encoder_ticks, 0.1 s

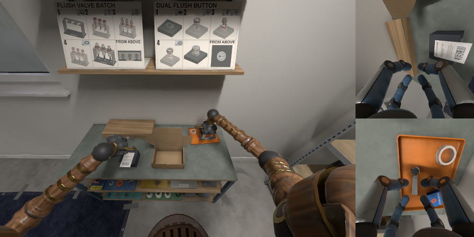R joints 54 51 -82 84 46 -87 72, 737 -346 69, 11 -2 -99, 70 -71 9, 52, tips 0 -36 179, 35 0 179, 0 36 179, -35 0 179. L joints 84 52 -108 135 15 -81 82, 626 308 235, 68 9 -73, -60 -51 -62, 32, tips 0 26 179, 25 0 178, 0 -26 179, -26 0 179. Torso joints 447. Base. Camera 117 -11 916, 71 -9 -69, -13 -99 0
2659,2623,1109,3003,2571,1061,2869,52,0,-36,179,35,0,179,0,36,179,-35,0,179,3008,2639,820,3583,2214,1124,2978,32,0,26,179,25,0,178,0,-26,179,-26,0,179,447,0,0,2048

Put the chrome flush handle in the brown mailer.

2604,2630,1137,2905,2612,1056,2843,52,0,-36,178,35,0,179,0,35,179,-35,0,179,3009,2639,819,3584,2214,1124,2978,32,0,26,179,26,0,179,0,-26,178,-26,0,178,447,0,0,2048
